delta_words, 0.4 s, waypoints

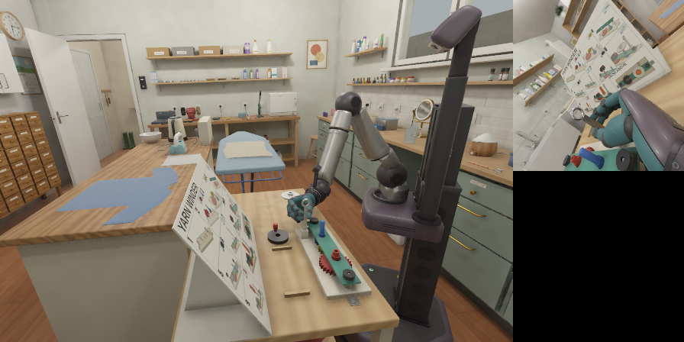R 131 377 651, 7 0 -100, -100 0 -7, 6, tips 10 36 124, 24 57 125, 7 57 125, -10 43 56, -22 42 50. Base. Camera 469, -1 33 94, 100 4 0

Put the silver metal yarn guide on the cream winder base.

R left 1 down 10 tipaway 0 close 6t505531486i496485494m499488494r500500500l501499500 B500500500
